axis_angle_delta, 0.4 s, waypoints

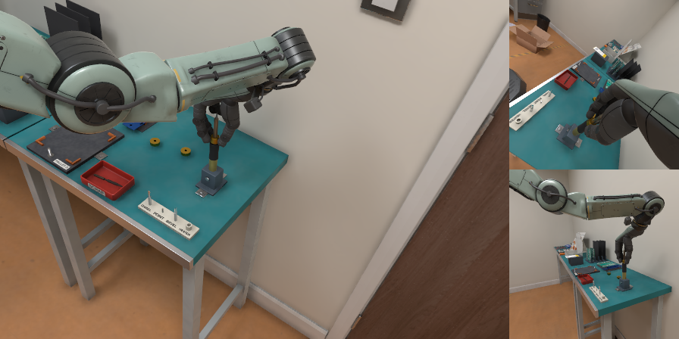R 616 -299 151, 0 0 -100, 25 97 0, 13, tips 20 39 149, 31 70 150, 8 71 150, -13 48 79. Camera -31 -483 702, 72 10 -69, 25 -96 13

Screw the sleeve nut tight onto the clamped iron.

position: -0.1 0.0 0.0; rotation: 0.00 0.01 -1.00 23.1; gripper: 0.0; thumb: 0.2 2.2 -0.8; index: -0.2 -1.0 -0.4; middle: -0.1 -1.0 -0.5; ring: 0.0 0.0 -0.6
